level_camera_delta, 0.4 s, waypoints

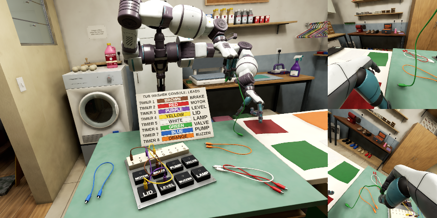R 313 179 897, 1 100 1, 9 1 -100, 0, tips 20 46 153, 24 73 155, 9 56 79. L 477 449 976, -40 87 -29, -57 1 82, 85, tips 22 14 152, 21 -129 153, 9 -54 93. Base. Camera 536, -2 35 94, 100 7 0

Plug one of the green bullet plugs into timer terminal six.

R500498514500529500500t503520493i503479492m500500500 L500500500500500500499t500499500i500500500m500500500 B500500500
